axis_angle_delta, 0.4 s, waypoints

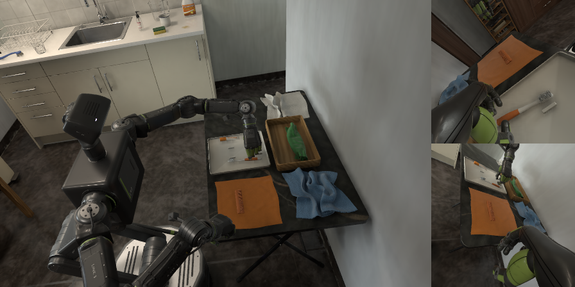R 429 -227 119, 0 0 -100, 58 81 0, 28, tips 15 25 125, 24 68 126, 6 68 125, -10 40 66, -21 39 59. L 560 238 34, -1 1 -100, -3 100 1, 16, tips 17 -25 106, 17 -69 108, 6 -44 74, -10 -40 66, -21 -39 60. Base. Camera 546 -772 1029, -10 74 -66, 99 0 -15

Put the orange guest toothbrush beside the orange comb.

right position: 0.0 0.0 0.0; rotation: 0.94 0.33 -0.08 0.1; gripper: 2.8; thumb: 0.0 0.0 0.0; index: 0.0 0.0 0.0; middle: 0.0 0.0 0.0; ring: 0.0 0.0 0.0; little: 0.1 0.0 0.0
left position: -0.2 -0.1 -3.6; rotation: 0.08 -0.02 -1.00 3.6; gripper: 1.6; thumb: 0.0 0.0 0.0; index: 0.0 0.0 0.1; middle: 0.0 0.0 0.0; ring: 0.0 0.0 0.0; little: 0.0 -0.1 0.0
base: 0.0 0.0 0.0
